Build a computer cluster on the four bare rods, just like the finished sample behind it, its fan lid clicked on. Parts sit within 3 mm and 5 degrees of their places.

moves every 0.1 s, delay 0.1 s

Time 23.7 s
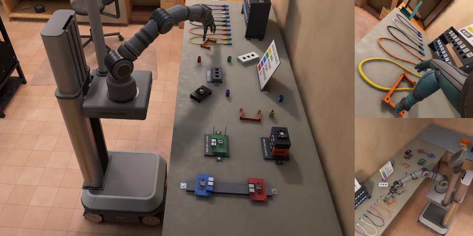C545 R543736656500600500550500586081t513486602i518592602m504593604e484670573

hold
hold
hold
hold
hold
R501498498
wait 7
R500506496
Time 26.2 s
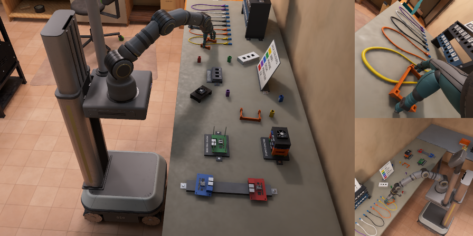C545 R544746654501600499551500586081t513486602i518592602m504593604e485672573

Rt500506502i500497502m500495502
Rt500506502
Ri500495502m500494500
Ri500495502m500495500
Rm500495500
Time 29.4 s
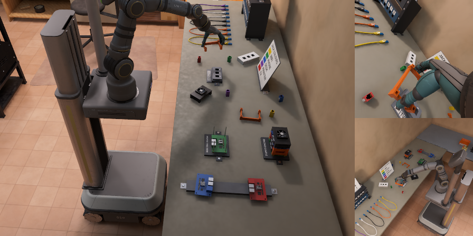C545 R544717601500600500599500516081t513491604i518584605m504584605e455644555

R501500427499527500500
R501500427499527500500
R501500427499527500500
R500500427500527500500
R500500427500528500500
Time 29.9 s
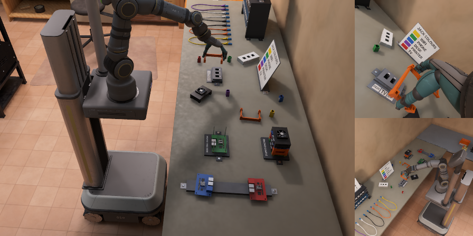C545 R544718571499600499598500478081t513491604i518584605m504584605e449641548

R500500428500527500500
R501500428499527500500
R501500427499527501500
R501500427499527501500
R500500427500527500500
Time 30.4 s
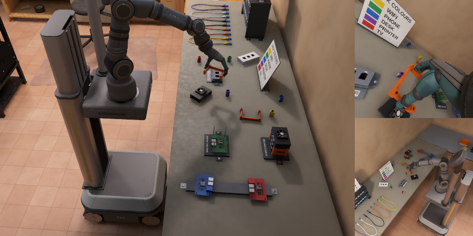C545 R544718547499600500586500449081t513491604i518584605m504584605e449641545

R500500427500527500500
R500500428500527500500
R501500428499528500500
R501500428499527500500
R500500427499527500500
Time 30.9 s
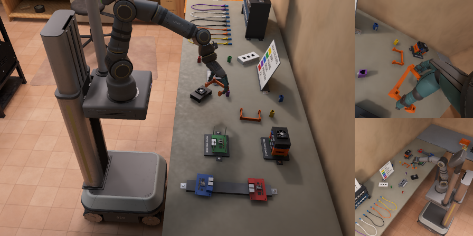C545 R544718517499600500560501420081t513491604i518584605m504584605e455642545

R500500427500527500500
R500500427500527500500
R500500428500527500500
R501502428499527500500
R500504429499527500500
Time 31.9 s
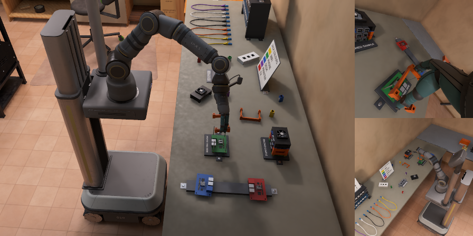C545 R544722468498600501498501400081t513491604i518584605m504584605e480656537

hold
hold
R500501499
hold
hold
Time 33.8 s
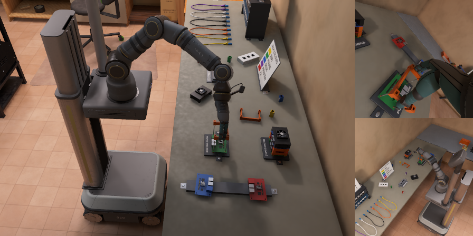C545 R544725466498600501494501400081t513491604i518584605m504584605e482658536

R500503497501501506500
R500505497
R500506498
R500508499
R500508500
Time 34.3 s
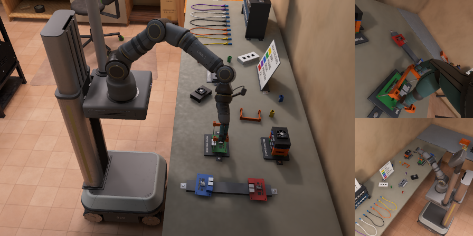C545 R544727465493600502493501400081t513491604i518584605m504584605e484660535

R500508500
R500507500
hold
hold
hold
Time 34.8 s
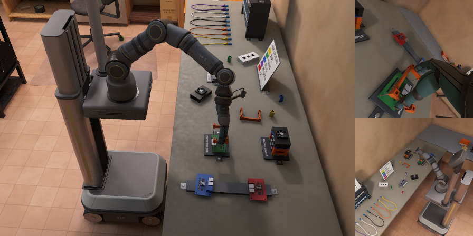C545 R544729465493600502493501400081t513491604i518584605m504584605e485661535

hold
R500506500
R500512500
R500519500
R500521500
R500522500
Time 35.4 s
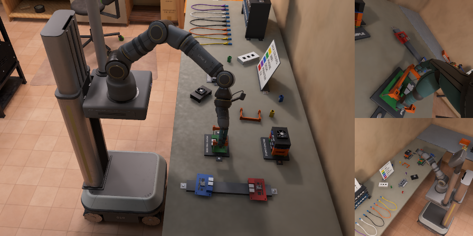C545 R544734465493600502493501400081t513491604i518584605m504584605e486662535

R500522500
R500521500
R500518500
R500512500t501509502i499496501
hold
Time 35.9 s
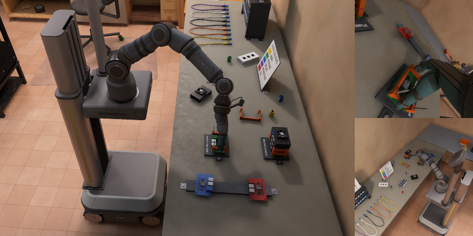C545 R544741465493600502493501400081t513491604i518584605m504584605e488664535

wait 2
Rt500506502i500497501m500497501
R500497499t500502500i500499500m500499500
R500487499t500499500i500501500m500501500
R500474499i500501500m500501500
R500457500t500499500i500502500m500502500
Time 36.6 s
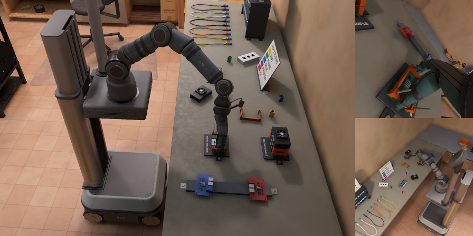C545 R544740465493600502493501400081t513489603i518586605m504585605e488664535

R500445500t500498500i500502500m500503500
R500442500t500496498i500506498m500506499
R499446500i500506498m500506499
R499462499i500504498
Rt500499499
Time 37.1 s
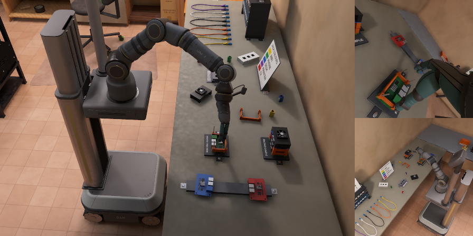C545 R544721465493600501493501400081t513486602i518592603m504591604e483658535

hold
Rt499501500
hold
hold
B500499500
B502493500
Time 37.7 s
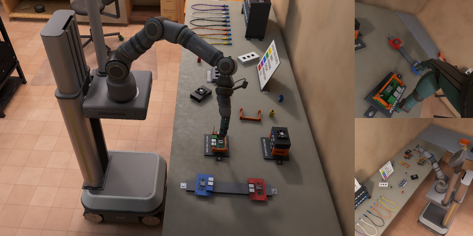C545 R544718465493600502493501400081t512487601i518592602m504592604e482658535

R500500500 B506481500
B511467500
B515454500
B518444500
B520438500
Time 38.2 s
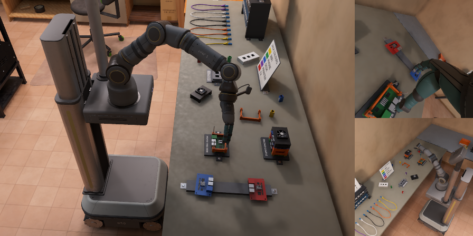C545 R547718451493600501493501400081t512487601i518592602m504592604e487658517

B521436500
B521439500
B519444500
B515453500
B511464500
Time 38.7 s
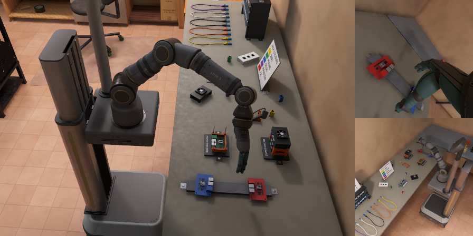C545 R555718422493600502493501400081t512487601i518592602m504592604e494658493

B507478500
hold
hold
hold
hold
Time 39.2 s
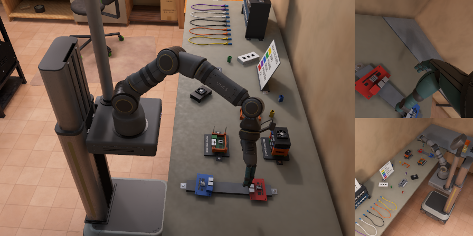C545 R558718412493600502493501400081t512487601i518592602m504593604e497658482

hold
R510496501500500499500t501503502i500497502m500495501
R521494503500500498500t500508503i500491503m500489501
R536500504499500497500t500510503i500488503m500488501
R544511505499500497500t500510502i500489502m500489501
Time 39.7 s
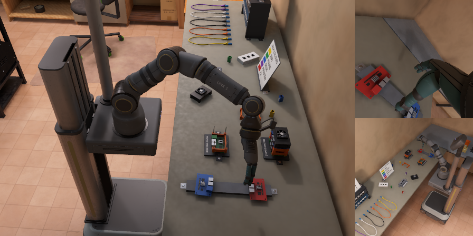C545 R561717413494600501493501400081t513491603i518587605m504585605e499660482

R540529504499499496500i500491500m500488500
R530542503499499496500t500505500i500489500m500488500
R517546502500499496500t500508500i500489500m500488500
R508542501t500510500i500489500m500488500
R503529501500500498500t500511500i500489500m500489500
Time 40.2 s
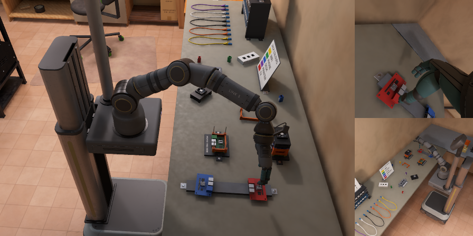C545 R573726414498600500494500400057t513501605i518572606m504569605e506669480

Rt500510500i500490500m500495500
R500507500t500510500i500494500m500496500
Rt500510500i500496500
Rt500502499i500496499m500497499
Rt500501500i500499500m500499500
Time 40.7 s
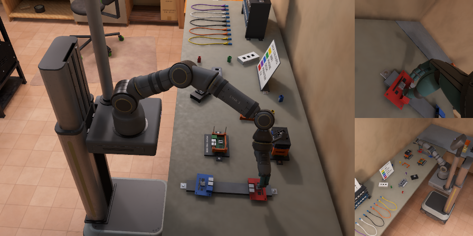C545 R574734414500600500494500400030t513516605i518559606m504559605e507671480

Rt500501500i500499500
Rt500506499i500498500m500499500
Rt500502500i500501500m499500500
Rt500502500i500501500
Rm500501500
hold
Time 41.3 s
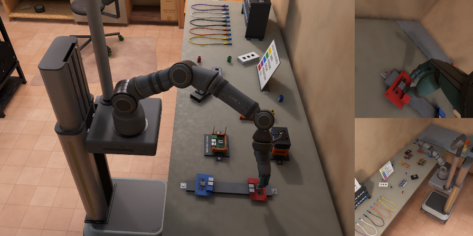C545 R574734414500600500494500400025t513521605i518558605m504558605e507671480

hold
R501506498
R501513497500500499500
R501520497
R501523498
R500521499
R500517500
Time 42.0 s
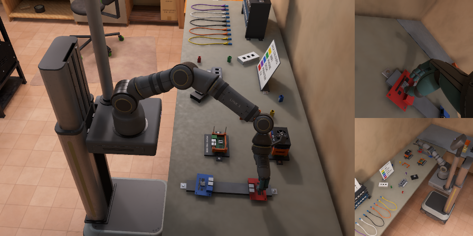C545 R574739414500600500494500400025t513521605i518558605m504558605e508673480

R500511500
hold
hold
hold
hold
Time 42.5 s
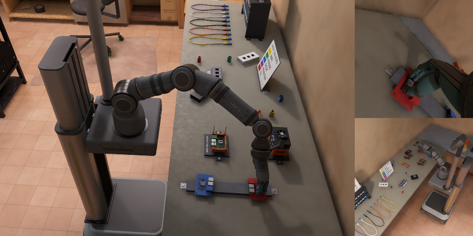C545 R574743414500600500494500400025t513521605i518558605m504558605e509674480

Rt500503500i500497500m500497500
Rt500505500i500495500m500495500
Rt500505500i500495500
Rt500505500i500495500m500495500
Rt500505500i500495500m500495500
Rt500502500i500494500m500495500
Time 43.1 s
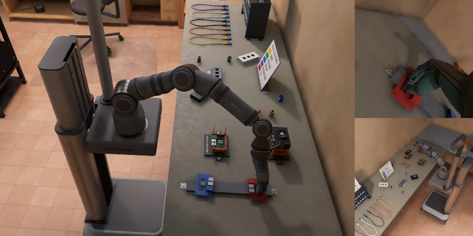C545 R574743414501600500494500400014t513526605i518552606m504553605e509674480

Rt500502499i500498499m500500499
Rt500507498i500496498m500499499
Rt501509497
hold
Rt501508498i499495499m500497499
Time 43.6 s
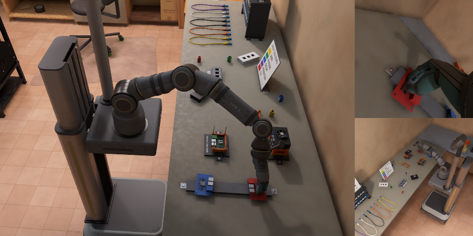C545 R574743414500600500494500400012t513527604i518551605m504552605e509674480

hold
hold
R500489500
R499478501
R497460505
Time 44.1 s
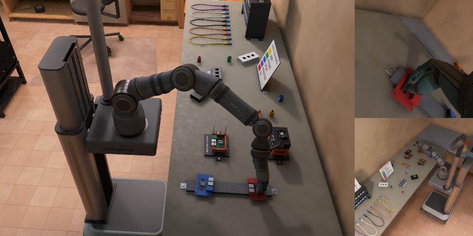C545 R574741414500600500494500400012t513527604i517551606m504552605e508674480

R493447512500500501500
R486443525
R478447540500501501500
R470460553500501501500
R465472561500501502500
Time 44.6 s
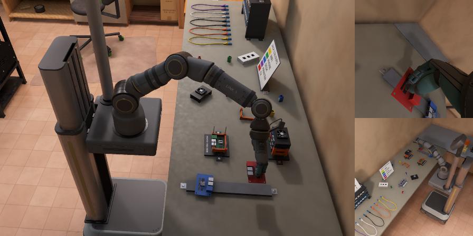C545 R569723423500600500493500400012t513527604i517551606m504552605e500661487

R462485566500501502500
R461493569
R460499570500501502500
R460503570
R462506566500501502500
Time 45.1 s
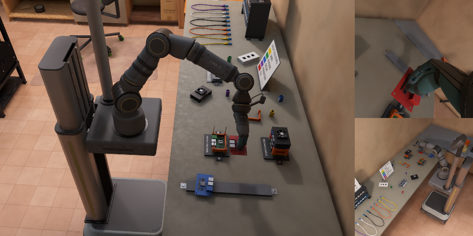C545 R555719449499600499492499400012t513527604i517551606m504552605e483648498

R466510559
R474515545
R482519530501501501500
R490516516
hold
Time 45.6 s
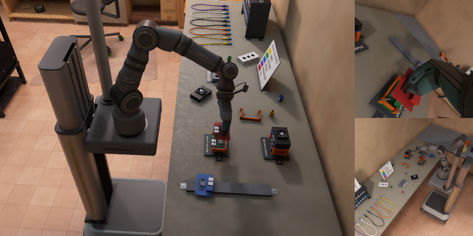C545 R545723465498600499492499400012t513527604i517551606m504552605e475645499

hold
hold
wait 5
R501500499499499500500
R501501499498497500500
R501503498498497499500
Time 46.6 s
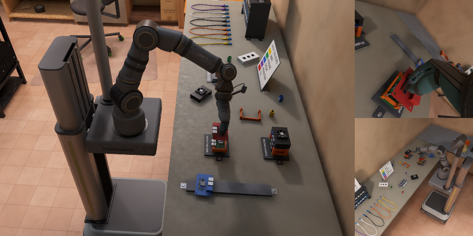C545 R545725466497600500491499400012t513527604i517551606m504552605e475645500

R501505499
R500506498
R500507499
R500508499
R500508499
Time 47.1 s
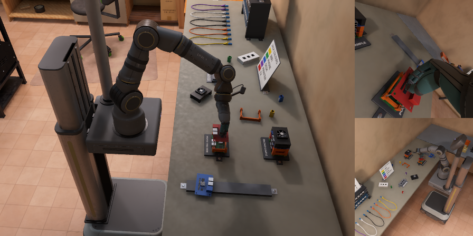C545 R545727466498600498494498400012t513527604i517551606m504552605e475645500

R500508499
hold
hold
hold
hold
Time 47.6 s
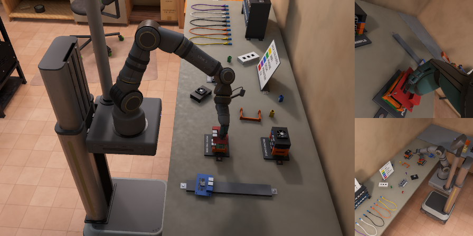C545 R545729466498600498494498400012t513527604i517551606m504552605e476645501

R500505500t500507498i500495498m500498499
R500510500
R500516500
R500518499
R500517499
R500514499
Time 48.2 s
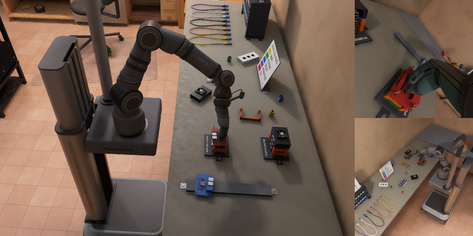C545 R545733466498600498494498400012t512527604i518551605m503552605e478646502

R501509500
hold
hold
hold
R500500499t500505499i500496499
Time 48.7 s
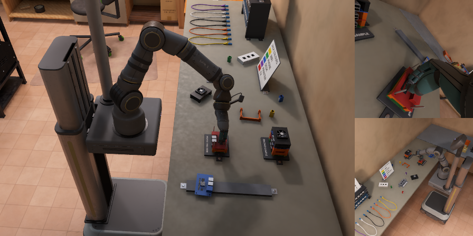C545 R545737466498600498494498400012t512527604i518551605m503552605e480647503

R500497499t500502500i500499500m500499500
R500487499t500499500i500501500m500501500
R501475500500499500500t500499500i500501500m500502500
R503465503500495500500t500498500i500502500m500502500
R507462508500490500500t500498500i500503500m500503500
R512469515500483500500t500492500i500508500m500507500
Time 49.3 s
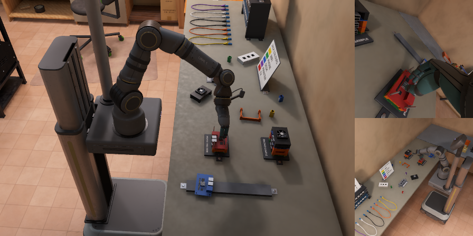C545 R545730466498600498496498400016t512525605i518553606m503554605e477646501

R517478521500479500500t500488500i500513500m500512500
R522487526500476500500t501484500i500516500m500516500
R524492528500474500500t501482500i500518500m500518500
R525495529500474500500t500481500i500518500m500518500
R525497529501474500500t500481499i500515500m500518500
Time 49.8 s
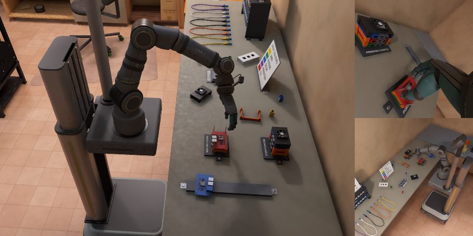C545 R552723474499600498524498403055t513506605i518574606m503574606e472644499

R525498530501474500500t500484497i500515497m500516498
R525499530501474500500
R524499530501473499500
R524499529501474499500
R524500529501474499500i500501499
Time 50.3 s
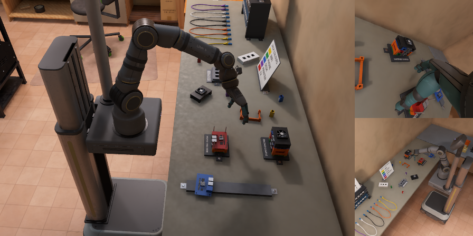C545 R562722487500600498558499418081t513487602i518591603m503592604e473644501

R525501529501474500500t500499499
R525503529500474500500
R525504529500473500500
R524506529501474500500
R524508528501474500500
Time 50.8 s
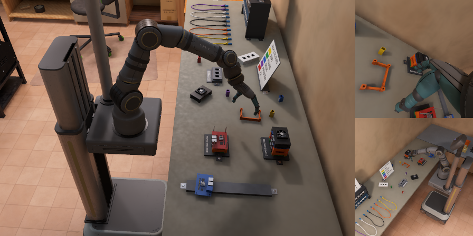C545 R571723497500600498580499439081t513487601i518592602m503592604e476646502

R523512527501474500500
R522516525501474499500
R519521521501474499500
R515524517501476499500
R510526510501480500500
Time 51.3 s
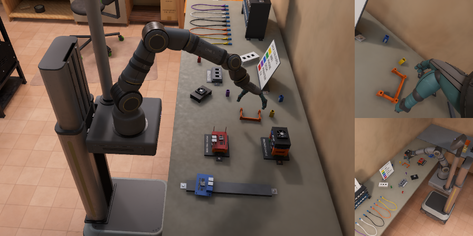C545 R579728507500600499595500469081t513487601i518592602m503592604e482648502

R505525506501485500500
R502519502
hold
hold
hold
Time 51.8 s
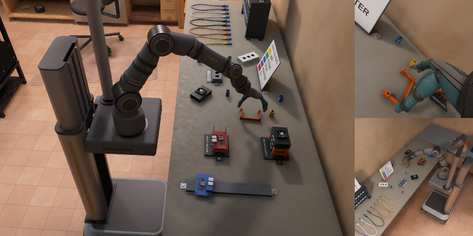C545 R581736509500600500599500485081t513487601i518592602m503592604e486651501

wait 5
R501507498
R502514497499500500500
R502521497
R501523498
R500521499
